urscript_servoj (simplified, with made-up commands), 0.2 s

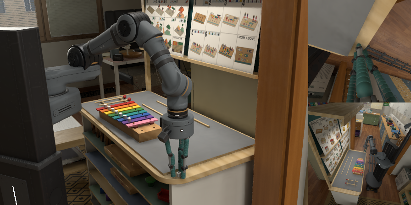R joints 31 73 58 87 -11 40 -149, 90 -495 16, -1 0 -100, 57 -82 0, 24. Torso joints 763. Base. Camera -839 -883 586, 85 43 -31, 44 -90 -4
servoj([0.5380, 1.2738, 1.0164, 1.5102, -0.1980, 0.7059, -2.5937])
rq_move(208)
set_torso([0.763])
set_base([0.000, 0.000, 0.0000])

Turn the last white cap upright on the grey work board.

rq_move(240)
set_base([0.000, 0.000, 0.0001])
